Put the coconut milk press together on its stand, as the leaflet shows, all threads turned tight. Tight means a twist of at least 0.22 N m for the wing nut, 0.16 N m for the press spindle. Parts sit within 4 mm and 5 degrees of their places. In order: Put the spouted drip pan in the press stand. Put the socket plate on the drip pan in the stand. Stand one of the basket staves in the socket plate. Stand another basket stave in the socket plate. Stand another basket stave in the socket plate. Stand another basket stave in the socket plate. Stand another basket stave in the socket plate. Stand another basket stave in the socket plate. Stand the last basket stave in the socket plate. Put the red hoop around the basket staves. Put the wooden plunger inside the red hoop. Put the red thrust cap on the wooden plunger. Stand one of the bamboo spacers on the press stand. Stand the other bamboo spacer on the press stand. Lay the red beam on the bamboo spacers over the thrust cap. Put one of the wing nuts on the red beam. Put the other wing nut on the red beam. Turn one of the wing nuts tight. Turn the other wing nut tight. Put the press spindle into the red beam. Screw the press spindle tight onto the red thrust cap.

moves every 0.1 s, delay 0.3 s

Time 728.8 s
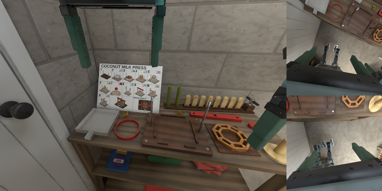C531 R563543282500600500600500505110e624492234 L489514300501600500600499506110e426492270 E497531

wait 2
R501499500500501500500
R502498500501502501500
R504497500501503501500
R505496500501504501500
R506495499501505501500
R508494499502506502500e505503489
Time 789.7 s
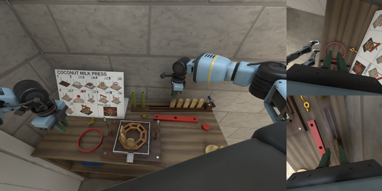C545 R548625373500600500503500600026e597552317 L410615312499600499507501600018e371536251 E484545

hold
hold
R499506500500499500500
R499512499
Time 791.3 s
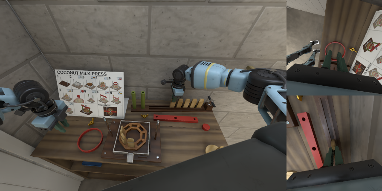C545 R549634374501600500500500600007e596556317 L410615312499600499507501600018e372536251 E484545

R499485499
R497477497500499500500
R493474491500497500500e506485499
R481477477500493500500e507485498
R469482463500489500500e505489498
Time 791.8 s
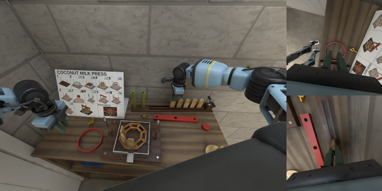C545 R548628373501600500499500600007e597554317 L410615312499600499507501600018e372536251 E484545

R462488454499486500500e500493500
R460493451499485501500e494496503
R460497451499485500500
R459496451500485500500
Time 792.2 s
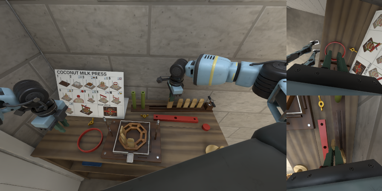C545 R536620359501600501484499599007e599548316 L410614312499600499507501600018e372536251 E484545

R459496451500486500500
R459497451499486500500e474498510
R460497452499485500500e469497511
R460496452499485500500e465499510
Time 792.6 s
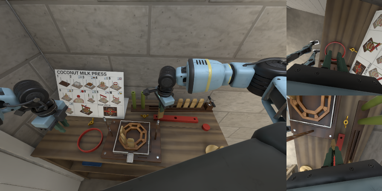C545 R519618337501600501462499593007e593548319 L410615312499600499507501600018e372536251 E484545

R461497452499485500500e461501509
R464498457500487500500e460501507
R475507469500491500500e470506504
R486513483500495501500e483508502
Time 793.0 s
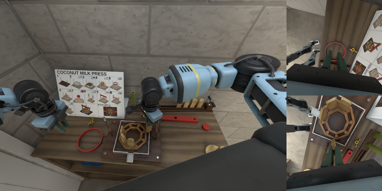C545 R501617317501600501443500582007e577547323 L410615312499600499507501600018e372536251 E484545

R495510494499498501500
R500504499
hold
R500500500
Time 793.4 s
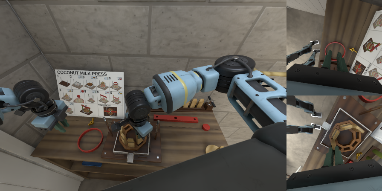C545 R494620307500600501435500576007e568550324 L410614312499600499507501600018e372536251 E484545

hold
R500502500
R500504500501499499500
R499505499
R499505499
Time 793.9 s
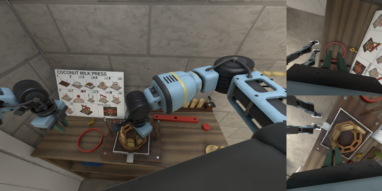C545 R494621307500600501435500576007e568550324 L410614312499600499507501600018e372536251 E484545

R500505500
R500505500
R500505500
R500505500
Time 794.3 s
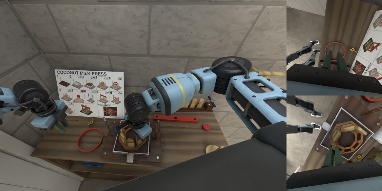C545 R494623307501600501435500576007e567551324 L410614312499600499507501600018e372536251 E484545

R500505500
R500505500
R500505500
R500505500
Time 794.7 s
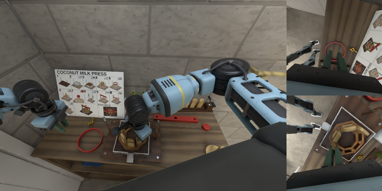C545 R494625307501600501435500576007e567552324 L410614312499600499507501600018e372536251 E484545

hold
R500500500
hold
hold
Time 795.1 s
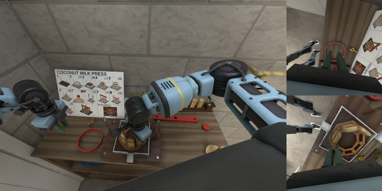C545 R493626307501600501435500576007e566553324 L410614312499600499507501600018e372536251 E484545

L500499500
hold
hold
R500500500500500500515
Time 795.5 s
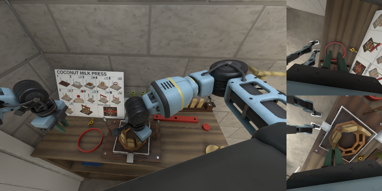C545 R494626307501600501435500576007e566553324 L410614312499600499507501600018e372536251 E484545

hold
hold
hold
hold
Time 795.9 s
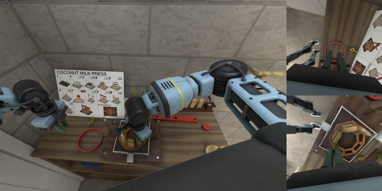C545 R494626307501600501435500576022e566553324 L410614312499600499507501600018e372536251 E484545

R500495500
R500488500
R502483504500501500500
R505482509500502500504
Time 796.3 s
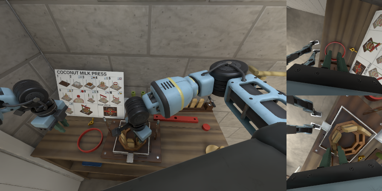C545 R494626307501600501435500576022e567553324 L410614312499600499507501600018e372536251 E484545

R512487521499505500500
R521495537500509500500
R528501547500512500500
R531502552500513500500
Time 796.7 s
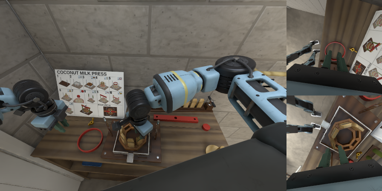C545 R496619312501600501438500578026e571549324 L410614312499600499507501600018e372536251 E484545

R533503552500513500500e527498493
R535503550500513500500e525497493
R538503548500513500500e524499493
R542504545500514500500e524502492
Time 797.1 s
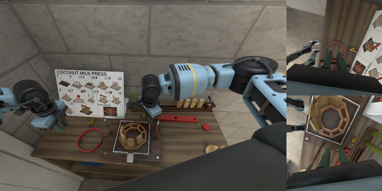C545 R509619333501600500453500589026e584549322 L410614312499600499507501600018e372536251 E484545

R545502542501514500500e523501491
R549502538501513500500e523500490
R551504534500513500500e521501490
R552503532500513500500e519502490
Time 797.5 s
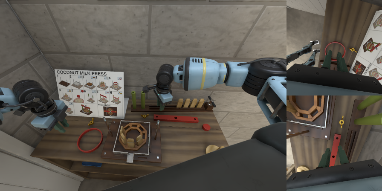C545 R528620353501600500473500596026e595549318 L410614312499600499507501600018e372536251 E484545

R551503531501512500500e516502491
R549505528500512500500e512503493
R537511520500509499500
R519517511501505499500
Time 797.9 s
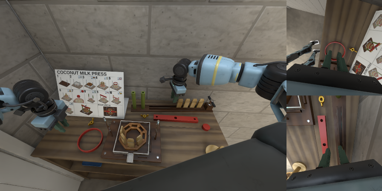C545 R550622368500600499492501600026e603550314 L410614312499600499507501600018e372536251 E484545

R506514504
R501506501
hold
hold
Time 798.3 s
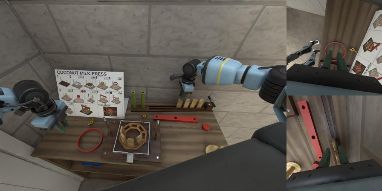C545 R561628373500600499501501600026e604552313 L410614312499600499507501600018e372536251 E484545

R499506500500499500500
R498513500
R499516499
R499513499
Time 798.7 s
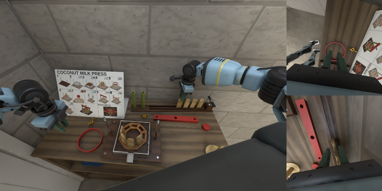C545 R560629374501600500500500600026e604553313 L410614312499600499507501600018e372536251 E484545

R499508500500500501500
hold
hold
R501500500500500500474
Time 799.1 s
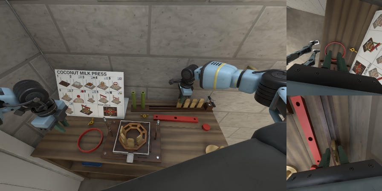C545 R560634374500600500500500600026e603555314 L410614312499600499507501600018e372536251 E484545

hold
R500500500
hold
hold
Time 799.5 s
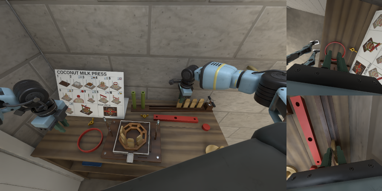C545 R560634374500600500500500600008e603556313 L410614312499600499507501600018e372536251 E484545

hold
R500493500
R499485499
R496480498500503500500
R490479495500508500500e501488501
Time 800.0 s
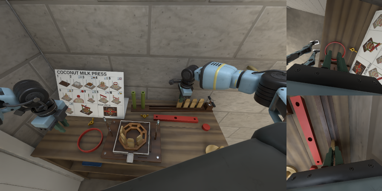C545 R560633373500600500500500600007e603555313 L410614312499600499507501600018e372536251 E484545

R476481487499520500500e497488503
R462485479499532500500
R455490476500537500500
R453494475500539500500
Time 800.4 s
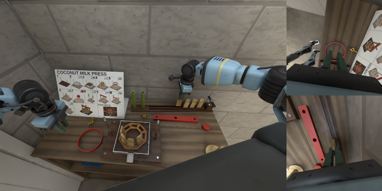C545 R555625371500600499515501599007e604551314 L410614312499600499507501600018e372536251 E484545

R453496474499540500500e481497510
R452496473499541500500e477497511
R452496474500541500500e475498510
R452496474500541500500e472499510
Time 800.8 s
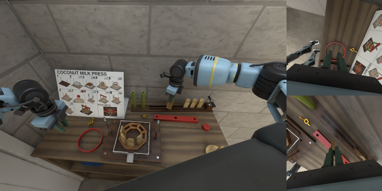C545 R535621359500600500567500575007e597549317 L410614312499600499507501600018e372536251 E484545

R452496473499542500500e469500510
R451496473499543500500e466501510
R449495473500543500500e462500508
R449496472500544500500e459501507
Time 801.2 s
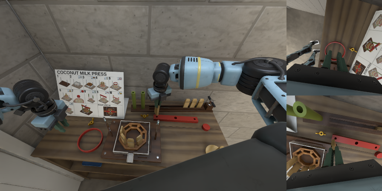C545 R511619346501600500599499514007e585549322 L410614312499600499507501600018e372536251 E484545

R448495472500545500500e456501505
R449497473500543500500e455502502
R454498476501539500500e458502499
R470507483500527500500e471506498
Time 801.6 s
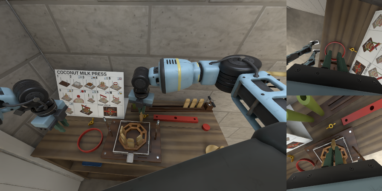C545 R491618335501600499591499458007e567549325 L410614312499600499507501600018e372536251 E484545

R485514491500514500500
R494510498500506501500
hold
hold
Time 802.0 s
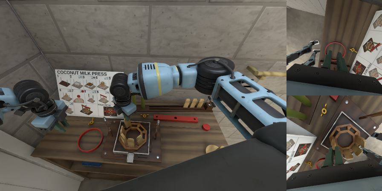C545 R477620328501600500566499425007e553551324 L410615312499600499507501600018e372536251 E484545

hold
hold
R501502500
R501504499
R501505499
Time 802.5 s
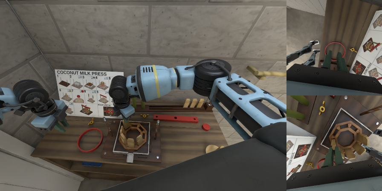C545 R477621328500600500565500424007e553552324 L410614312499600499507501600018e372536251 E484545

R501505500501500501500
R501505500
R501505500
R500505500
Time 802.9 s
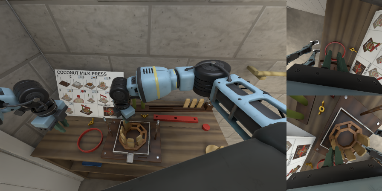C545 R477623328499600501565501424007e554553324 L410614312499600499507501600018e372536251 E484545

R500505500
R500505500
R500505500
R500504500
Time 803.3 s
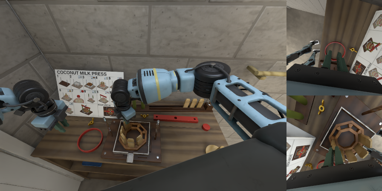C545 R477625328499600501565501424007e554554324 L410614312499600499507501600018e372536251 E484545

R500504500
hold
hold
R500500500
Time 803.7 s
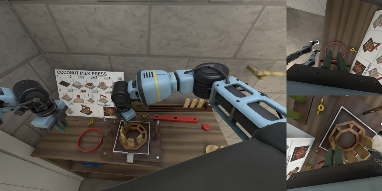C545 R477626328500600501565501424007e553555324 L410614312499600499507501600018e372536251 E484545

hold
hold
L500499500
hold
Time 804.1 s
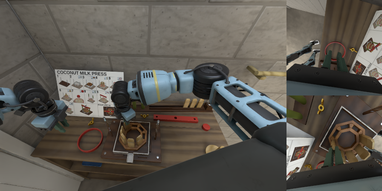C545 R477626327500600501565501424007e553555324 L410615312499600499507501600018e372536251 E484545

hold
R500500500500500500515
hold
hold
hold
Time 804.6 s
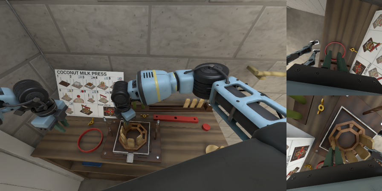C545 R477626328499600501565501424008e553555324 L410614312499600499507501600018e372536251 E484545

R500496500
R500490500
R502484501
R505482502500501500500
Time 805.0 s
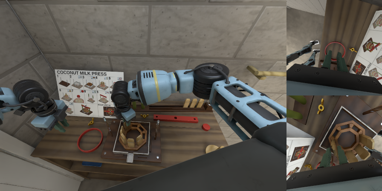C545 R477626327500600501565501424022e553555324 L410614312499600499507501600018e372536251 E484545

R517486507500503500508
R533493515500507500500
R546498522500510500500e542495500
R551501524501511500500e546495497
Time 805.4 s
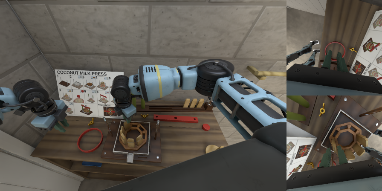C545 R483619330499600501562501422029e558552324 L410614312499600499507501600018e372536251 E484545

R553502525501511500500e547497494
R554503525501512500500e546499491
R554503525501512500500e543499489
R554503525501511500500e540499487
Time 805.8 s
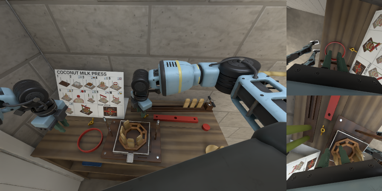C545 R502619339499600502550502413030e577550323 L410614312499600499507501600018e372536251 E484545

R554503526501511500500e537500486
R554503526501512500500e535500485
R554503525501512500500e531500485
R554502526501512500500e527500485
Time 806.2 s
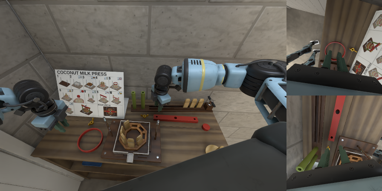C545 R525620351499600504534504406030e595550318 L410614312499600499507501600018e372536251 E484545

R554502526501512500500e524500485
R554503525501511500500e520500486
R553503525501511500500e517501488
R551504525501511500500e513502490
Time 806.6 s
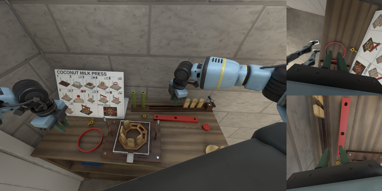C545 R549621362500600505516505401030e608550311 L410614312499600499507501600018e372536251 E484545

R539510519501508500500e507504495
R520515511501504500500
R507516503
R501508501
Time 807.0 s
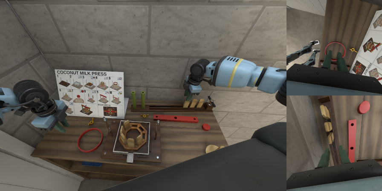C545 R571624373500600506501506400030e614551307 L410614312499600499507501600018e371536251 E484545

R500501500
hold
hold
R501506499501501500500
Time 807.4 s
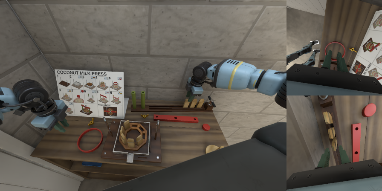C545 R572628373500600506500506400030e613552307 L410614312499600499507501600018e372536251 E484545

R502512499501502500500
R502516498
R500514499500501500500
R500509500
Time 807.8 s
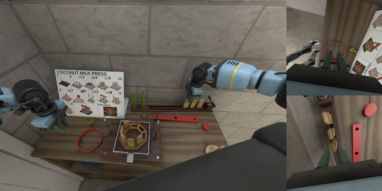C545 R573630373500600507499507400030e614553307 L410614312499600499507501600018e372536251 E484545

hold
hold
R500499500500500500470
hold
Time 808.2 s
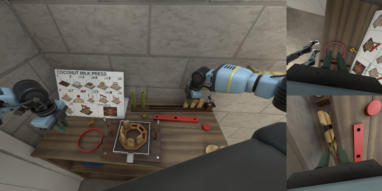C545 R573634372500600507498507400030e613555307 L410614312499600499507501600018e372536251 E484545

R500500500
hold
hold
hold
hold
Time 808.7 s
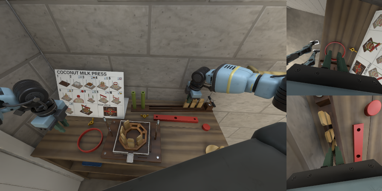C545 R573634372500600507498507400007e613555307 L410614312499600499507501600018e372536251 E484545

hold
R500494500
R499487500
R495481497500497500500
R489482492500494500500
R476485483500487499500
R464490474499479499500e498493502
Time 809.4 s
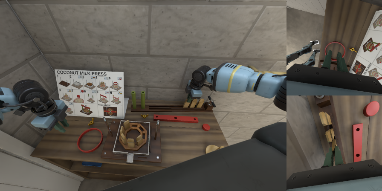C545 R572630372500600507498507400007e614553306 L410614312499600499507501600018e372536251 E484545

R456493468499474499500e494494505
R453493465499473499500e491496507
R453494464499473499500e488498509
R453494465498472499500e484498512
